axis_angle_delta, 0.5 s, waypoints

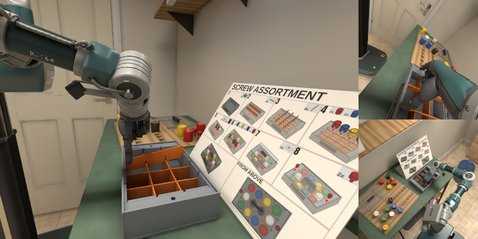R 351 -436 970, 1 6 -100, 20 98 7, 72, tips 15 -12 123, 15 105 124, 6 44 74, -10 40 66, -21 39 60. Base. Camera 284 -881 1162, 42 88 -25, 91 -42 3

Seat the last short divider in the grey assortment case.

position: 0.0 0.0 0.0; gripper: 3.6; thumb: 0.0 2.5 0.1; index: 0.0 -2.5 0.1; middle: 0.0 -0.1 0.0; ring: 0.0 0.0 0.0; little: 0.0 0.0 0.0
